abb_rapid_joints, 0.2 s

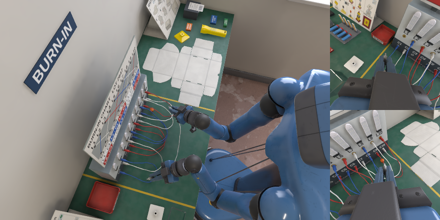R joints -23 9 138 -40 -103 26, 512 -184 971, 70 -38 -60, -48 -88 1, 11. L joints -22 9 138 -39 -103 25, 512 187 971, 71 37 -60, 47 -89 0, 11. Torso joints 547. Base. Camera 438 335 2066, 9 -42 -90, -96 -26 2
T_ROB_R: MoveAbsJ [-22.8,9.2,137.8,-40.0,-103.4,25.6], vmax, fine, tool0;
T_ROB_R: g_MoveTo 10.6;
T_ROB_L: MoveAbsJ [-22.4,9.2,138.2,-38.9,-103.5,25.2], vmax, fine, tool0;
T_ROB_L: g_MoveTo 10.6;
Set_torso [546.9];
Set_base [0.0,0.0,0.0];

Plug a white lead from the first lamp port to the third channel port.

T_ROB_R: MoveAbsJ [-22.5,9.1,137.9,-39.7,-103.3,25.5], vmax, fine, tool0;
T_ROB_R: g_MoveTo 0.0;
T_ROB_L: MoveAbsJ [-22.6,9.3,138.1,-39.2,-103.5,25.3], vmax, fine, tool0;
T_ROB_L: g_MoveTo 0.0;
Set_base [1.0,10.3,-0.2];
